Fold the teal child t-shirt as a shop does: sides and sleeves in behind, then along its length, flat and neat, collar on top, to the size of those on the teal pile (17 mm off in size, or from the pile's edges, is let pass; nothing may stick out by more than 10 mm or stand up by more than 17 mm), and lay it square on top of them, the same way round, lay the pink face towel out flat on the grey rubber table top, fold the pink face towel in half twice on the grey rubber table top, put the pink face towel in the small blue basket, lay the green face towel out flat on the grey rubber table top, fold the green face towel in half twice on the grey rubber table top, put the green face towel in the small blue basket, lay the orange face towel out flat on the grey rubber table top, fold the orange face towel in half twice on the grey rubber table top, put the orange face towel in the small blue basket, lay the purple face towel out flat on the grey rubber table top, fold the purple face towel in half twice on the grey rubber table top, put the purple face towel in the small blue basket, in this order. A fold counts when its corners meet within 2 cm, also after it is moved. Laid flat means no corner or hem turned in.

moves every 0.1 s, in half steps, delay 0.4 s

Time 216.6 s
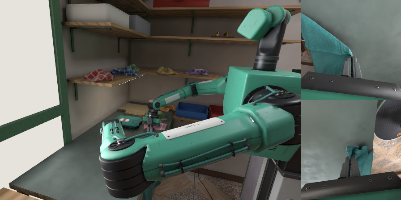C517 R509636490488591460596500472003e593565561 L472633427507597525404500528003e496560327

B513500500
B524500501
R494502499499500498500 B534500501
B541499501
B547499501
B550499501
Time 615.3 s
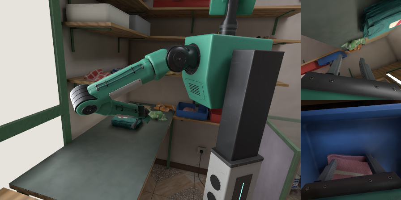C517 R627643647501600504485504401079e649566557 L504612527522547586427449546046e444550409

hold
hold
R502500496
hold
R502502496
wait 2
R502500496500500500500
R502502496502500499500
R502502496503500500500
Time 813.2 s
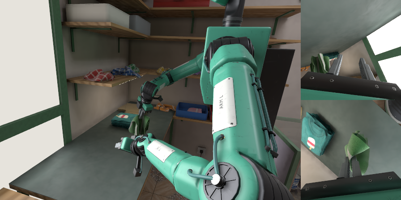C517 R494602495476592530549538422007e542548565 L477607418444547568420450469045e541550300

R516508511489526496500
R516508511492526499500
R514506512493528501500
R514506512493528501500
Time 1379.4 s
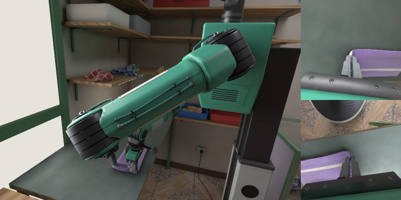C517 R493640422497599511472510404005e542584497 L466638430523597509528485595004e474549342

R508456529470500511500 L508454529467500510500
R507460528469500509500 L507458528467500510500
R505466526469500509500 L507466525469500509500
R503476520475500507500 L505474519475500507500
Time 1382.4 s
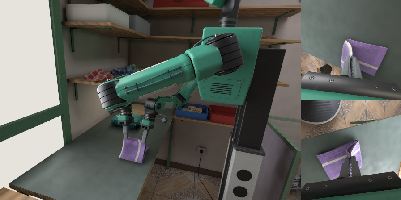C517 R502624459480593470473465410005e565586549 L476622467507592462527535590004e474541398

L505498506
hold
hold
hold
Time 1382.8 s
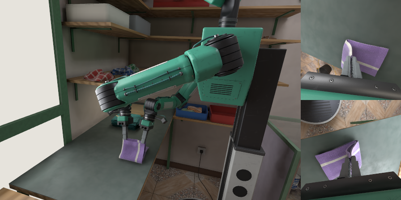C517 R501624456480593470473466410005e565586549 L475623464507593463527534590004e474541398

hold
R502504506492500503500 L502504506492500503500
R501510514484500505500 L503510513484500505500
R503518523475498507500 L504518522475500507500
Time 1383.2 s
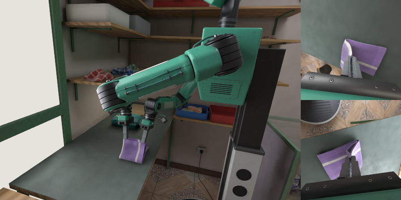C517 R502624458480593470473465410005e566586550 L475622466507593463527534590004e474541398

R502524529472498509500 L505524526471500508500
R503528530472500509500 L508528529472500509500
R505530529472500509500 L508530529473500511500
R505532529475500507500 L508532529476502508500
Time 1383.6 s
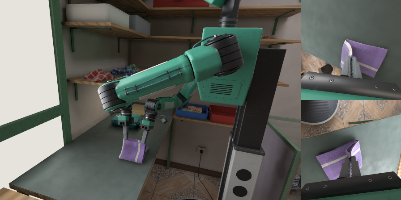C517 R502625458479592467473462411005e569586552 L475623466506591460526538589004e474542403

R506532531479500506500 L508530529479502506500
R504526525484498505500 L507524522485500507500
R504516518488498501500 L505516516491500505500
R502506506
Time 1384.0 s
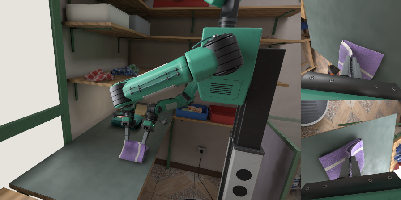C517 R502631465474580446477441423005e581585561 L476630473501579439523559577004e481547423

L502500499
hold
hold
R502498499
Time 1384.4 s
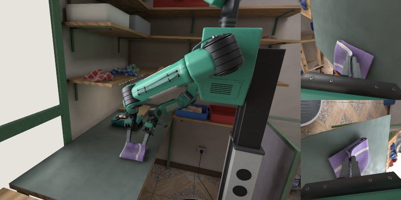C517 R503637470472572437480431430005e587583567 L477636478498572430521569570004e490551437

hold
R502500499498500501500 L502500499
R503504500496500501500 L501502502
R504508505494500502500 L504506505
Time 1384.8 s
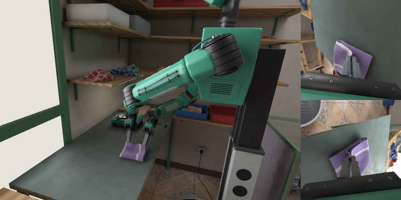C517 R503637471472572436479431431005e587583567 L477636479497571430520569569004e490551437

R505510506491498502500 L503508508
R506510508488498501500 L505508509
R505510509487498503500e501490514 L505508509
R505510509488498501500 L505508509
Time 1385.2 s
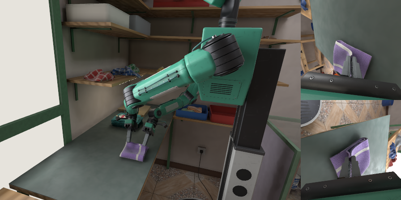C517 R503638471472571435480430432005e588583567 L477637479497571430521569569004e491552438

R504508512490498503500 L503508510
R505506509491498502500 L505506509498500501500
R505506509496500501500 L504504505
R504502505 L502500503
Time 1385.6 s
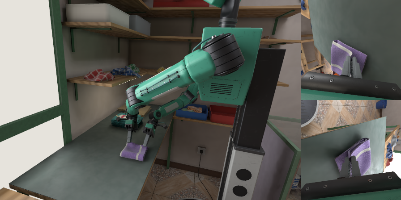C517 R504641473472565429482424438005e589582570 L478639482497571430521569569004e494553441

R503500500500500500500
R502500499
hold
hold
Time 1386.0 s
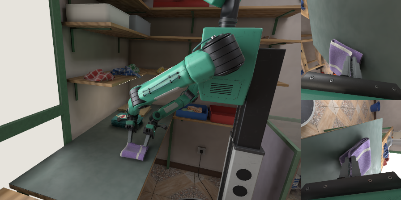C517 R504642476472560425483420442005e590581571 L478641484497570429520570569004e497554445

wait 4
R504496499 L503496500502500499500
R506496501 L504496505
R505496504 L503496508
R505498504 L503498508
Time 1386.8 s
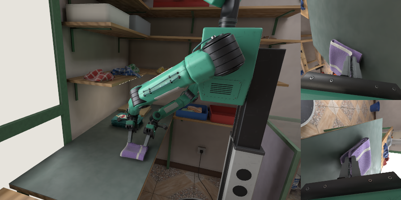C517 R504642476472560425483420443005e591581571 L478641484497570429520570569004e498554445

hold
hold
hold
R500496497502500499509 L499498496500500500510
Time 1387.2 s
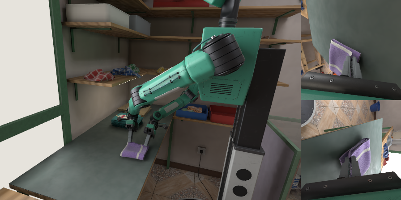C517 R505642477472560425483420442005e591581572 L479640486498571430521569569004e498554446

R499496496502500499510 L499496496500500500508
R499496496500500500506 L501494494
R499494496500500500500 L502494496501500502500
R502494499 L502494499503500500500
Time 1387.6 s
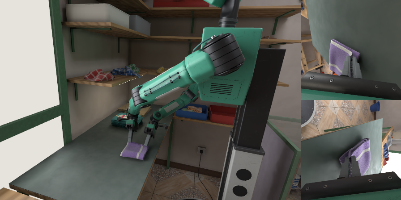C517 R505642477472560425483420442005e592580572 L479640486498571430521569569004e499554447

R503496500 L502494503504500499504
R505498506 L503492508
R505496509500500500504 L505492509504500499504
R504496512 L504490512504500499500
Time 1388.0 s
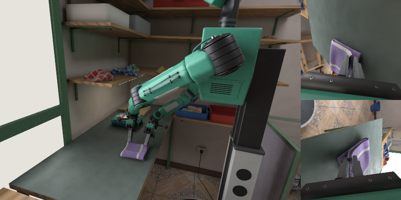C517 R505641477472560425483420442012e591580572 L478640486497571430520569569012e498554446

R504496512 L503488510506500498500
R506496511 L505486509507502499500
R506496511 L503484508507502499500
R507494512502500499500 L503482508509500498500
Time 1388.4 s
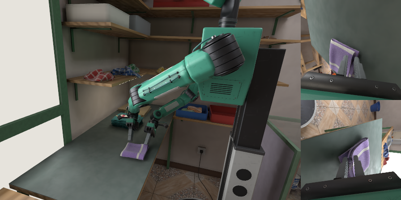C517 R505641479472560425483420442016e592580573 L479639488498573432521567571017e497553446

R507492515502500499503 L504480505512500499503e476482483
R505486516504500499500 L503474500516500498500
R507480515507500499504 L502470496519500495500
R507480512506500498500 L502474493516500495500
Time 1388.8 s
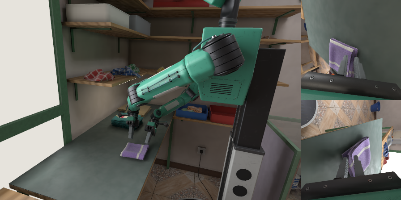C517 R506640482472560425483420442016e593578575 L479636490498576435522564574017e495551445

R506484511506500498500 L501478492510500497500
R504488505 L502486496505500496500
hold
hold
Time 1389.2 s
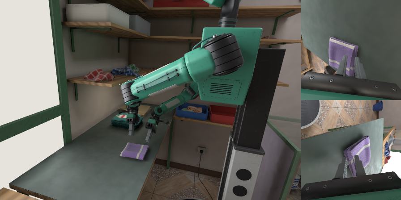C517 R508637486473563427482423439020e594576578 L480630491500584446524553581020e488547437

R500500497
L501498494501498502500
R500500497504500499500 L501496484504494502500
R502500499509500498497 L499492473508488504503
